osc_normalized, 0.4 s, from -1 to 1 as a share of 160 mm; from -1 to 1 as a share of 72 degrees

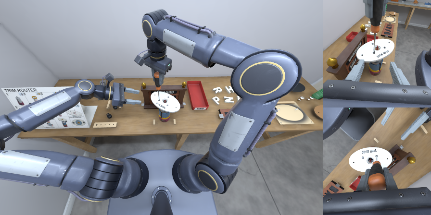R 441 -9 368, 0 0 -100, 66 75 0, 29. L 406 102 290, 16 -87 -47, -98 -18 -1, 60. Base. Head -3 56. Camera 43 -3 728, 55 -3 -83, -6 -100 0

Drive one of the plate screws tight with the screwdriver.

[0.002, -0.007, 0.000, -0.001, 0.001, -0.396, 1.00, 0.000, 0.002, 0.000, 0.000, 0.000, 0.000, -0.10, 0.000, 0.000, 0.000, 0.000, 0.000]
